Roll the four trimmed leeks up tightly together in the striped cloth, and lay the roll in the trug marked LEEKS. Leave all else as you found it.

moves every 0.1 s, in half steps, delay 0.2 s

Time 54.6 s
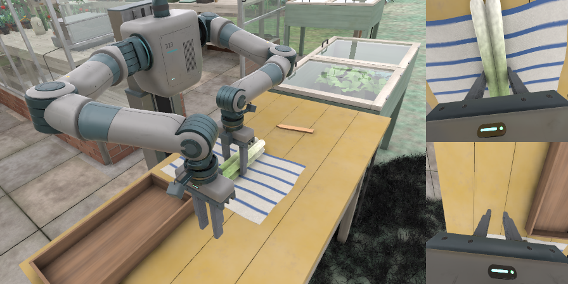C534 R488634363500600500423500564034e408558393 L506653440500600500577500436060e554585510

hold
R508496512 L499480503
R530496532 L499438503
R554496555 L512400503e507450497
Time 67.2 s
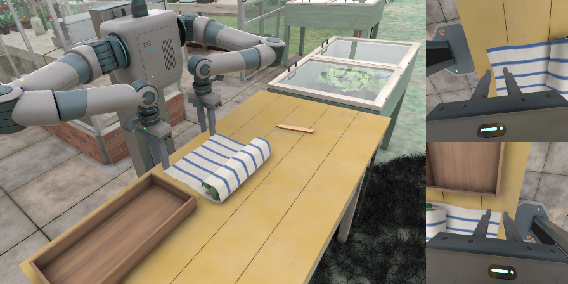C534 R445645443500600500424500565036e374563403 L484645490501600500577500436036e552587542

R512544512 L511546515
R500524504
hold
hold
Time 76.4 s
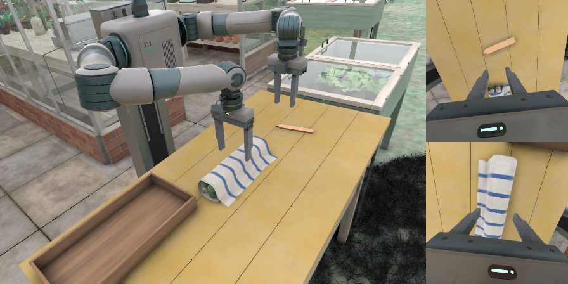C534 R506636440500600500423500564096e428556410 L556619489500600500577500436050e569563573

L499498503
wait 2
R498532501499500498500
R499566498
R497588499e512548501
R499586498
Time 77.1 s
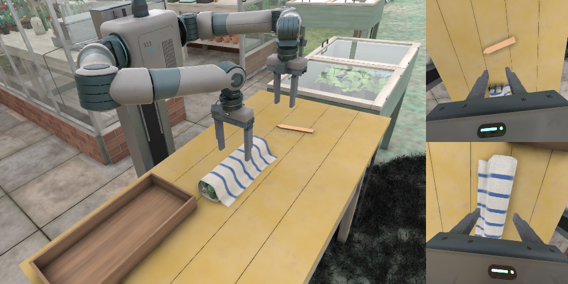C534 R506638440500600500423500564096e428558410 L556620489500600500577500436050e569563573

R498568501 L498498501
R499550503
R499528503
hold
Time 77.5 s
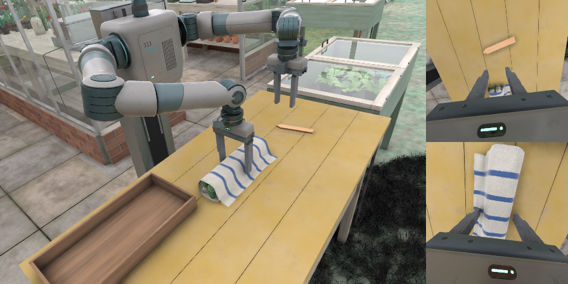C534 R506651440500600500423500564096e429564410 L556620489500600500577500436050e569563573

R498504501
hold
R498500501500498500494
hold
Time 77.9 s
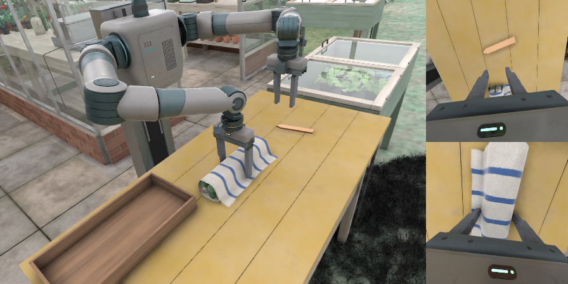C534 R506653440500600500423500564096e429565410 L556620489500600500577500436050e569563573

R498498501500500500494
hold
R499498503500500500494
hold
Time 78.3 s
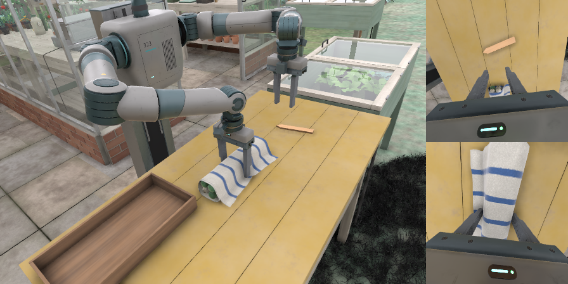C534 R506654440500600500423500563084e429565410 L556620489500600500577500436050e569563573

R499498503500500500494
hold
R498498501500500500494
hold
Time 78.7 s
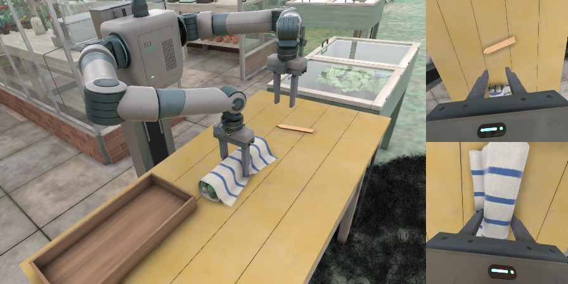C534 R506654440500600500423500563072e429565410 L556620489500600500577500436050e569563573

R498498501500500500494
hold
R498498501500500500494
hold
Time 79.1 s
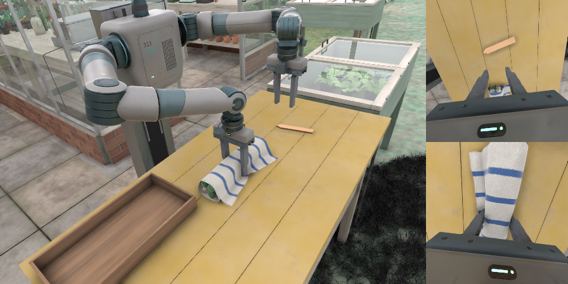C534 R506654440500600500423500563061e429565410 L556620489500600500577500436050e569563573

R498492501500500500494
R498458501
R499418503
R499380503
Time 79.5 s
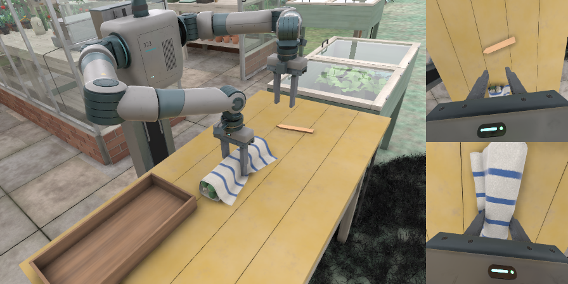C534 R506653440500600500423501563058e429565410 L556620489500600500577500436050e569563573

R496358502
R481360493501500502500e477430497
R465372481503500503500e464434494
R439402462504500505500e441452486
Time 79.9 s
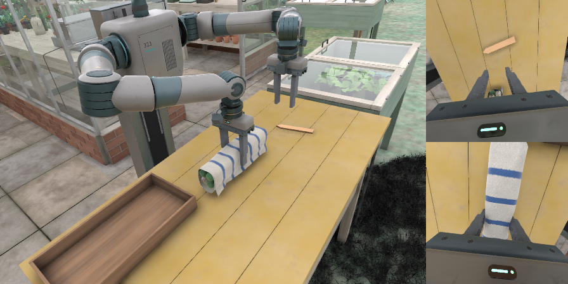C534 R506637440500600500423500563058e426555410 L556619489500600500577500436050e569562573

R415434449506500508500e422474479
R396462438507500510500e407492475
R388480433509500511500e402506475
R384488430509500511500e400506478
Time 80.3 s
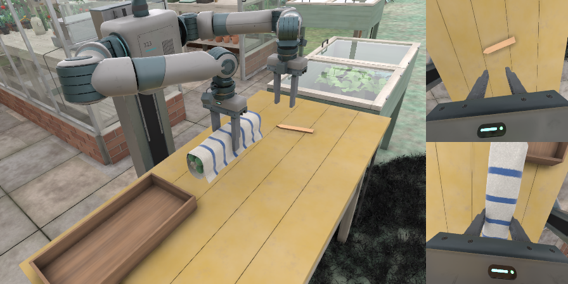C534 R497623434498600502423497563058e415549407 L556620489500600500577500436050e569563573

R384494430508500512500
R384494430508500512500
R385494432508500512500
R384494430508500512500
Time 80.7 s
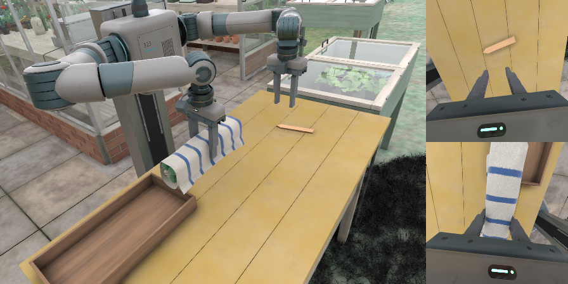C534 R479621423492599508423489563058e398550404 L556620489500600500577500436050e569562573

R384494430508500512500
R384494430508500512500e414512500
R385494432508498512500e422508503
R385492432508498512500e426506506
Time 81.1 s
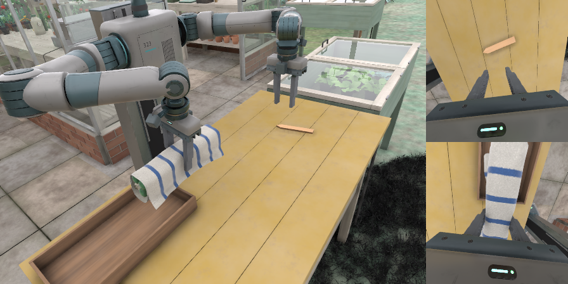C534 R461621412486598512424482562058e383553403 L556620489500600500577500436050e569562573

R385492432508498512500e426510508
R385492432507500510500e434510509
R385492432508500512500e436514510
R385492432508500512500e445510510
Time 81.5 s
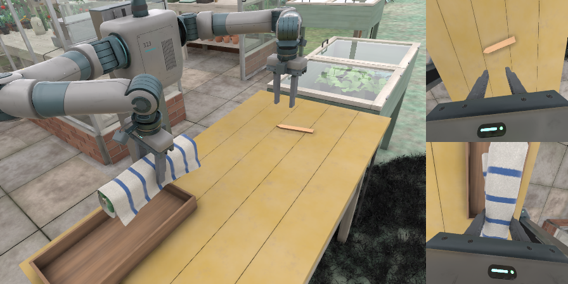C534 R442621401481597517425474561058e370554404 L556620489500600500577500436050e569563573

R388494433508500512500e450512510
R391506436508500512500e459514508
R403516443505500511500e468516506
R431516461e480510505
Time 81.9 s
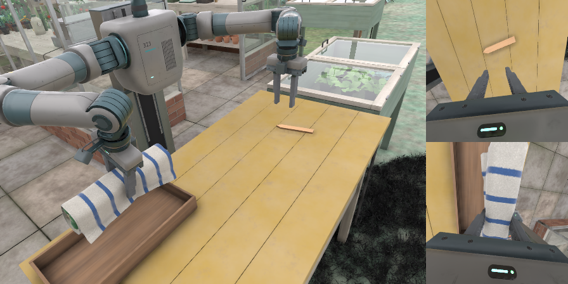C534 R424621390475595521426467559058e360557406 L556619489500600500577500436050e569562573

R462506480
hold
hold
hold
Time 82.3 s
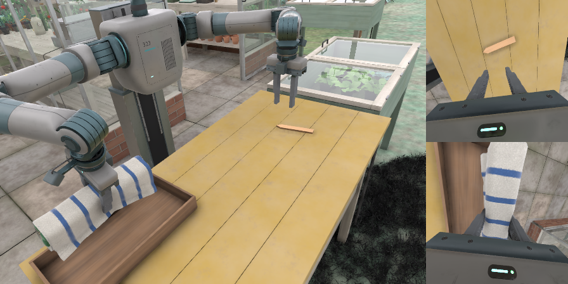C534 R414624383472593523428463559058e357558407 L556620489500600501577500436050e569563573

R499494503
hold
R499494503502500499500
hold
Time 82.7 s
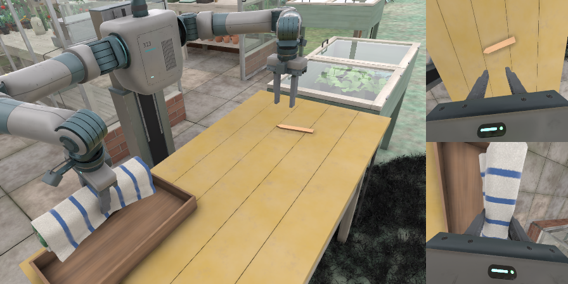C534 R413624383471593523428463559058e357558407 L556620489500600500577500436050e569563573

hold
hold
hold
hold
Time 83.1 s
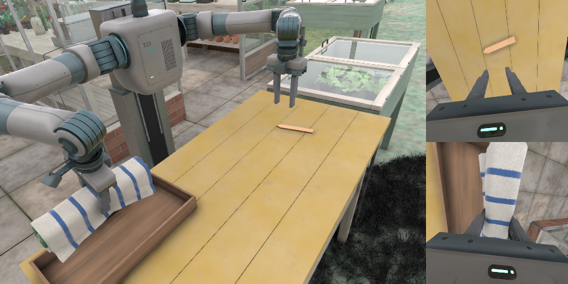C534 R413624383472593524428463558058e357558407 L556620489500600500577500436050e569563573

hold
R500498504
R498526514500498500500
R496556524501496502500
R503578521500496500500
R515582509499496498500
R531572490495498494500
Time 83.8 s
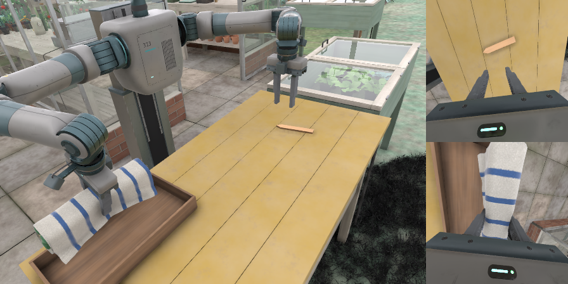C534 R413630385471593524427463557058e356560407 L556620489500600500577500436050e569563573

R540562477491498489500
R544548471485500483500
R544536471482500475500
R540526473478500471500
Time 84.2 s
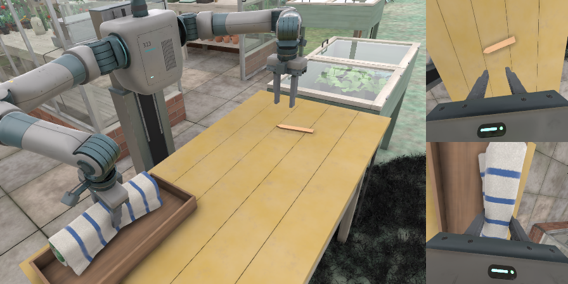C534 R417642383474594521425466557058e359564406 L556620489500600500577500436050e569563573

R536522477476500467500
R530522479476500467500
R525520482477500469500
R517512490
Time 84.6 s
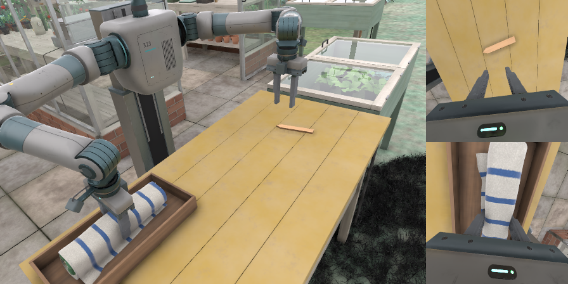C534 R423648379488599509422485560058e354565408 L556620489500600500577500436050e569563573

R511504495
R506498499496500495500
hold
R501498502499500498500
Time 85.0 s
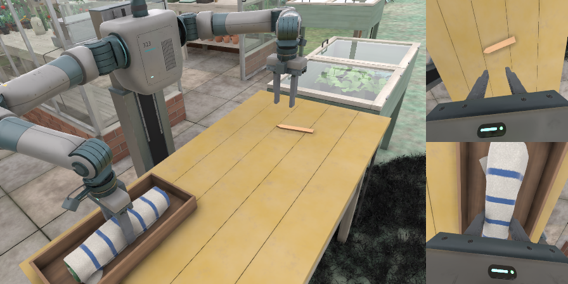C534 R426651377499600501421499561058e350566409 L556619489500600500577500436050e569563573

Re505494497 Le498500496
hold
hold
hold
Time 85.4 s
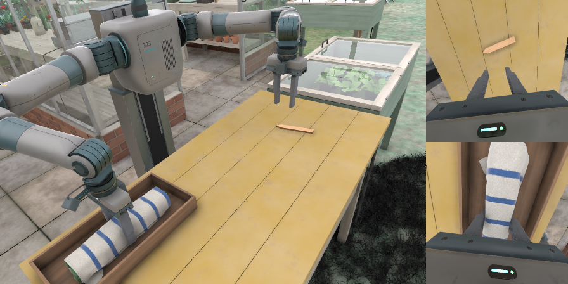C534 R426651376500600501421500561058e349566409 L556620489500600500577500436050e569562573

hold
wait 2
R499500503498500501522
hold
hold
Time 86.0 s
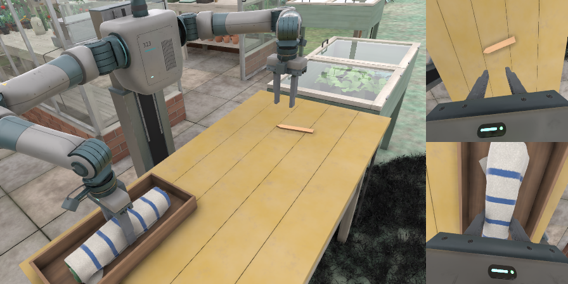C534 R426651376500600501421500561058e349565409 L556620489500600500577500436050e569562573

R499498503500500500500
R499490503
R499456503
R501414502
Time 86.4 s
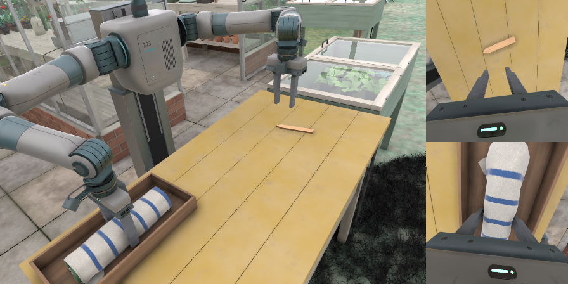C534 R426651376500600500421500561080e349565409 L556620489500600500577500436050e569562573

R501380502
R500364504
R499360503
R499368503
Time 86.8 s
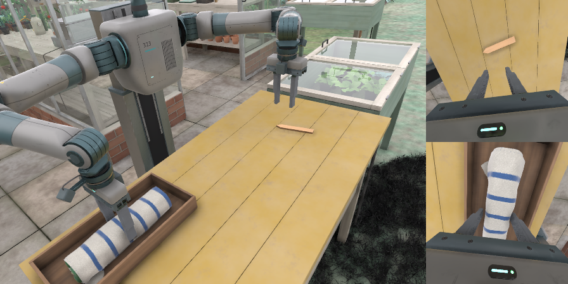C534 R426639376500600500421500561080e348563410 L556620489500600500577500436050e569562573

R499402503
hold
hold
R499490503
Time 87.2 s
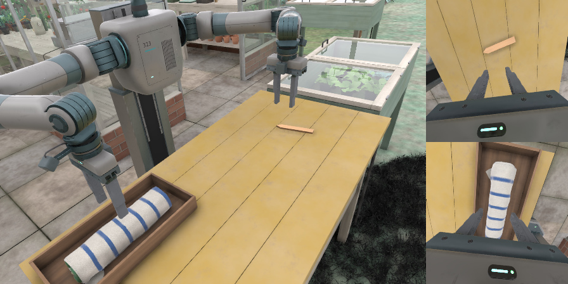C534 R426620376500600500421500561080e348559410 L556620489500600500577500436050e569562573

hold
hold
hold
hold
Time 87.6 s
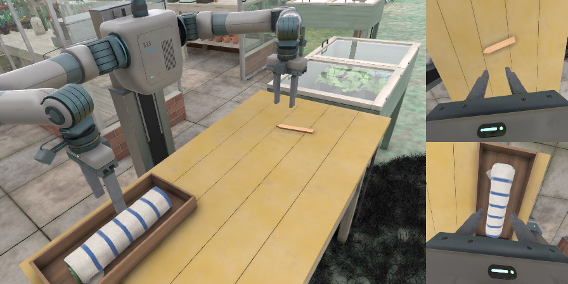C534 R426619376500600501421500561080e348559410 L556620489500600500577500436050e569562573

hold
hold
hold
hold
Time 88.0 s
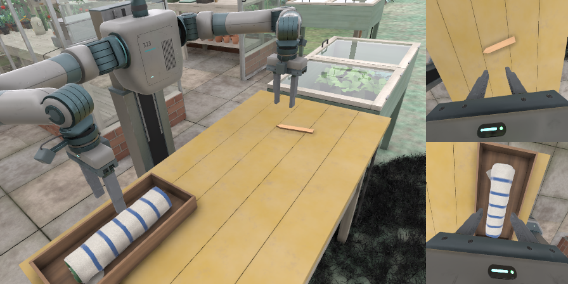C534 R426618376500600501421500561080e348559410 L556620489500600500577500436050e569562573

hold
hold
hold
hold
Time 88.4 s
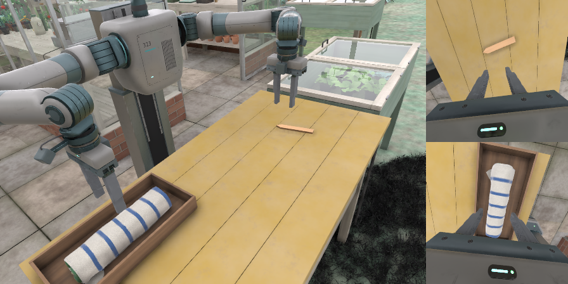C534 R426619376500600501421500561080e348559410 L556620489500600500577500436050e569562573

done
